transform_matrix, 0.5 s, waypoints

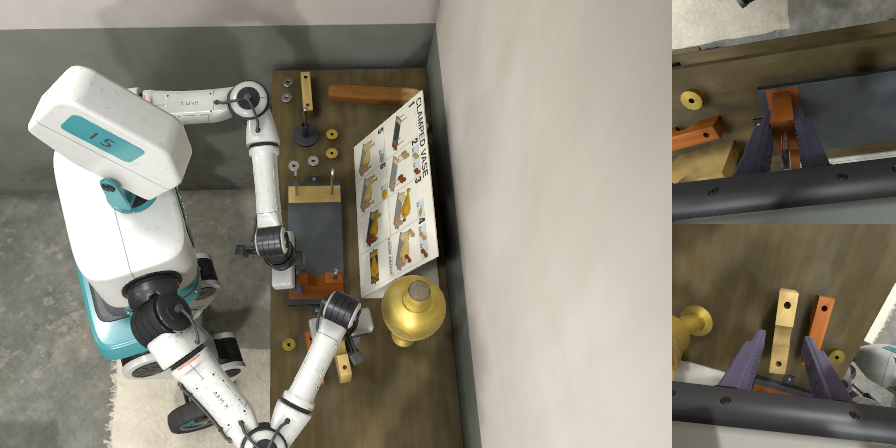R 386 -326 109, 0 0 -100, -99 13 0, 50. L 346 -138 69, 18 -6 -98, 30 95 0, 26. Base. Camera 199 -742 1769, 15 39 -91, 94 -34 2
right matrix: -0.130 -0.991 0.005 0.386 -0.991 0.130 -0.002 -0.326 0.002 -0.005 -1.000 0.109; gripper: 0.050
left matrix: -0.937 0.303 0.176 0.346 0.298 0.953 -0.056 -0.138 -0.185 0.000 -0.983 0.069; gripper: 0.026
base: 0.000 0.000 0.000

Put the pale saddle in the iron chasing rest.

right matrix: -0.130 -0.991 0.005 0.385 -0.991 0.130 -0.002 -0.326 0.001 -0.005 -1.000 0.109
left matrix: -0.936 0.302 0.178 0.346 0.297 0.953 -0.057 -0.138 -0.187 0.000 -0.982 0.064; gripper: 0.036
